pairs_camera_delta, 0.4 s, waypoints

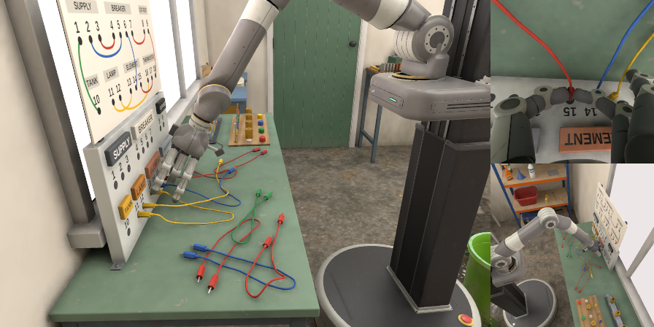R -219 42 958, -49 83 28, 7 36 -93, 6, tips 0 -17 159, 30 95 176, 0 12 161, -30 94 176. Camera 479, -4 -91 -41

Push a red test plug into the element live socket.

position x=-7 y=+0 z=+1 rotation rx=-0.1 ry=+0.0 rz=+0.0 grip=-6 thumb thumb_x=+0 thumb_y=+11 thumb_z=-6 index index_x=+0 index_y=+0 index_z=+0 middle middle_x=+0 middle_y=-17 middle_z=-10 ring ring_x=+0 ring_y=+0 ring_z=+0
